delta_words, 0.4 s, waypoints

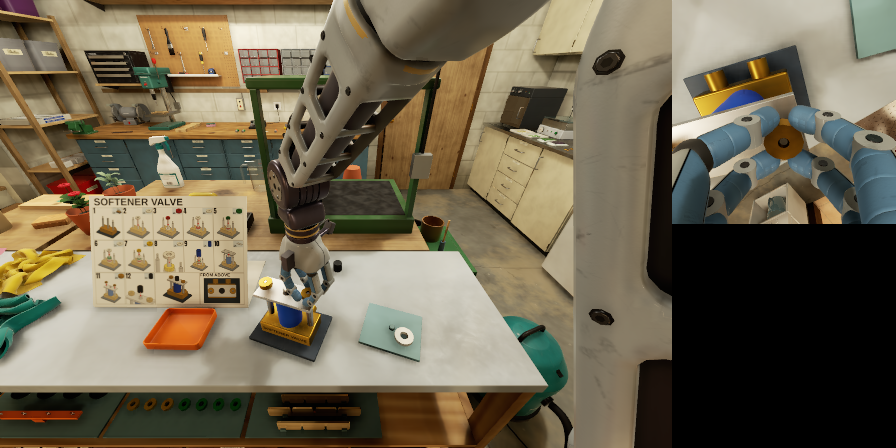R -59 398 356, 0 100 1, 84 1 -55, 6, tips 18 -10 146, 18 11 146, -18 10 146, -18 -11 146. Camera 551, 0 54 84, 100 0 0

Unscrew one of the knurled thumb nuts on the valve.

R right 0 ccw 47 close 6t500508497i500488495m500488495r500512495
